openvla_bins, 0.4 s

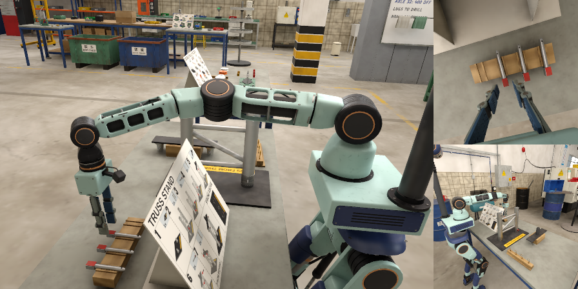R -316 223 897, 5 91 42, -12 42 -90, 38. Base. Camera 671, 4 -91 -42

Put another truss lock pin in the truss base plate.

129 150 138 128 128 128 59 128 128 128
